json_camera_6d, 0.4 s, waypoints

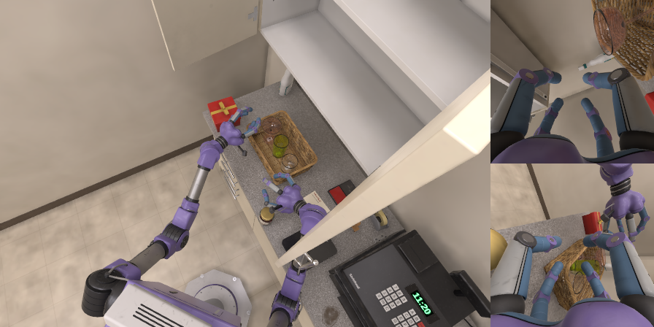R 117 96 1226, -55 -43 72, 60 -80 -1, 64, tips 0 -42 179, 42 0 179, 0 42 179, -41 0 179. L 29 -221 1283, 70 -65 30, 23 60 76, 63, tips 0 42 179, 42 0 179, 0 -41 179, -41 0 179. Camera 1331, 1 -42 -91
{"right": {"position": [0.117, 0.096, 1.226], "rotation": [-0.575, -0.428, -0.698, 0.603, -0.798, -0.008], "gripper": 0.064, "thumb": [0.000, -0.042, 0.179], "index": [0.042, 0.000, 0.179], "middle": [0.000, 0.042, 0.179], "ring": [-0.041, 0.000, 0.179]}, "left": {"position": [0.029, -0.221, 1.283], "rotation": [0.674, 0.467, -0.573, 0.231, 0.603, 0.764], "gripper": 0.063, "thumb": [0.000, 0.042, 0.179], "index": [0.042, 0.000, 0.179], "middle": [0.000, -0.041, 0.179], "ring": [-0.041, 0.000, 0.179]}}

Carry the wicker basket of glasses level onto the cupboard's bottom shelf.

{"right": {"position": [0.094, 0.063, 1.266], "rotation": [-0.257, -0.657, -0.709, 0.848, -0.505, 0.161], "gripper": 0.063, "thumb": [0.000, -0.042, 0.178], "index": [0.043, 0.000, 0.179], "middle": [0.000, 0.041, 0.179], "ring": [-0.042, 0.000, 0.179]}, "left": {"position": [0.033, -0.216, 1.288], "rotation": [0.659, 0.445, -0.606, 0.242, 0.638, 0.731], "gripper": 0.063, "thumb": [0.000, 0.042, 0.180], "index": [0.042, 0.000, 0.179], "middle": [0.000, -0.041, 0.179], "ring": [-0.042, 0.000, 0.179]}}
